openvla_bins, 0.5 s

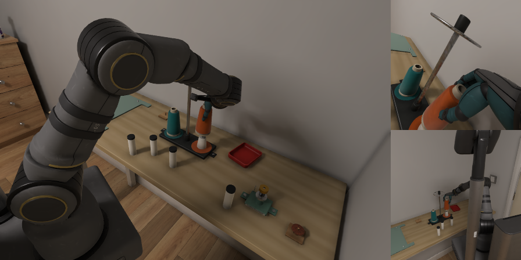R 35 -64 771, -29 62 73, 15 -72 67, 39, tips 13 7 105, 18 58 105, 3 58 106. Camera 569, 6 -81 -58

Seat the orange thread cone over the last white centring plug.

125 158 152 126 130 125 76 128 128 128 128 128 128 128 128 128
